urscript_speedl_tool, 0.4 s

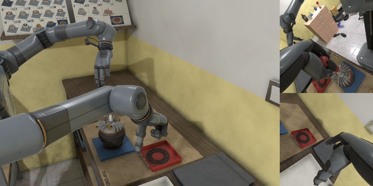R 28 455 599, -1 100 1, 68 0 73, 71, tips 17 -13 122, 29 105 124, 6 43 74, -13 40 66. L -174 388 939, -1 100 1, 1 -1 100, 28, tips 16 -24 123, 26 -70 125, 6 -67 124, -14 -43 56. Base. Camera 738, -1 43 90, 100 2 0

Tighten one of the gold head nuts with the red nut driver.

speedl(in_tool([0.000, 0.000, 0.000, 0.00, 0.00, 0.00]), a=5) # right
rq_move(67) # right
set_thumb([0.000, 0.000, 0.000]) # right
set_index([0.000, 0.000, 0.000]) # right
set_middle([0.000, 0.000, 0.000]) # right
set_ring([0.000, 0.000, 0.000]) # right
speedl(in_tool([0.000, 0.001, 0.000, 0.01, 0.01, -2.05]), a=5) # left
rq_move(150) # left
set_thumb([0.002, 0.014, 0.000]) # left
set_index([0.001, -0.012, 0.000]) # left
set_middle([0.000, -0.018, 0.000]) # left
set_ring([0.000, 0.004, 0.011]) # left
set_base([0.000, 0.000, 0.002])
